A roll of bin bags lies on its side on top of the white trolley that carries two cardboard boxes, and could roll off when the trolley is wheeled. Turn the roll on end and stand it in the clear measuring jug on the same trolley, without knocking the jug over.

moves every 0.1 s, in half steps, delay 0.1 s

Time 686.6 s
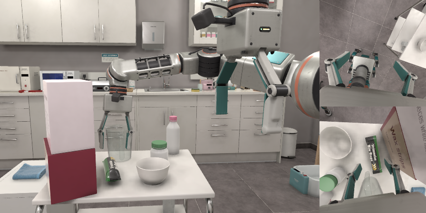C509 R458565454494599484405489472082e545492472 L533521347500600500479500598144e571466272

R508498464520504509500
R514498451530504511500
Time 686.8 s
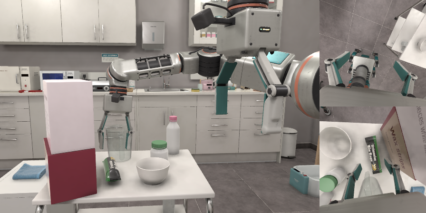C509 R458565452492599488405489472073e546489473 L533521347500600500479500598144e571466272

R513498449537504514500
R512500451539506515500e497456474
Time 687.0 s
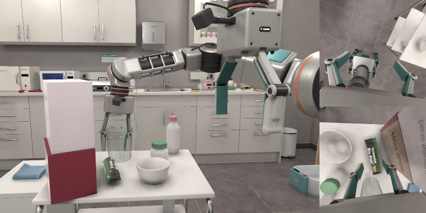C509 R459565447488599499405488472068e547485472 L533521347500600500479500598144e571466272

R512502451542506517500e494458465
R510508454542506517500e485460448
